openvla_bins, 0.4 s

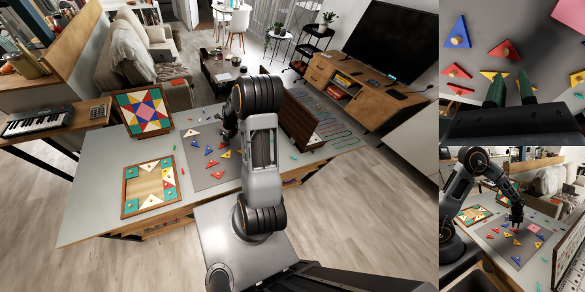R 51 -46 830, -1 59 81, 62 -63 46, 26. Base. Camera 736, 0 -59 -81

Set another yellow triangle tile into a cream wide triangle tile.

195 105 153 129 140 145 70 128 128 128
